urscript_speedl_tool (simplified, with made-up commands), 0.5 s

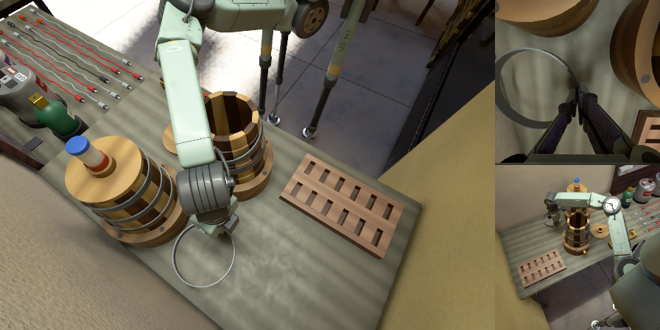R -68 582 130, 0 100 -1, 56 0 83, 1. Base. Camera 652, -1 89 45, 100 1 0

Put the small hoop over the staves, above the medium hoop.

speedl(in_tool([0.007, 0.088, -0.270, 0.06, 0.01, 0.00]), a=5)
rq_move(255)
set_base([0.000, 0.000, 0.000])
